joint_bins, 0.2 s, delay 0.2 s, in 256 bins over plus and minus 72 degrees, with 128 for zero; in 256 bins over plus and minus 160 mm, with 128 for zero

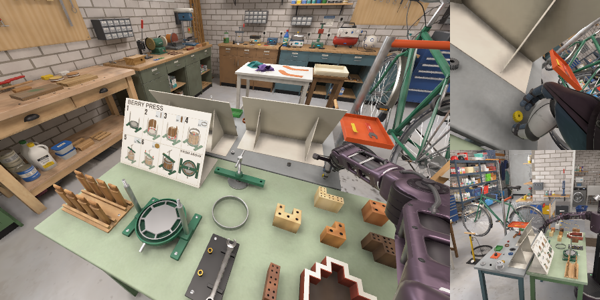R joints 73 58 -93 47 68 -42 47, 563 -549 24, 0 0 -100, 73 -68 0, 32, tips 13 17 104, 19 62 105, 5 62 105, -8 34 55, -18 33 50. Torso joints 682. Base. Head -12 38. Camera 135 -21 565, 77 -16 -62, -21 -98 0

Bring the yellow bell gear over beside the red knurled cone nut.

127 127 128 127 128 129 128 103 128 128 128 128 128 128 128 128 128 128 128 128 128 128 128 128 128 128 128 128 128
